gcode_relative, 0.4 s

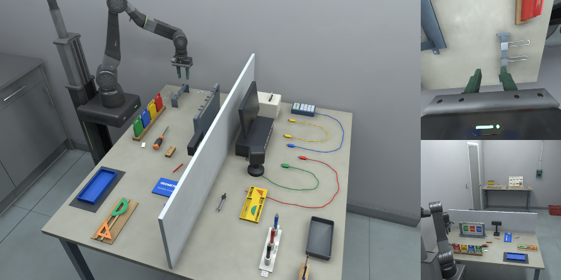R 463 177 182, 0 0 -100, -100 -2 0, 40. Base. Camera 1281 -1401 1162, -30 71 -64, 93 36 -4

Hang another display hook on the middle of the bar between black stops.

G91 G1 X-41.2 Y20.4 Z-55.8
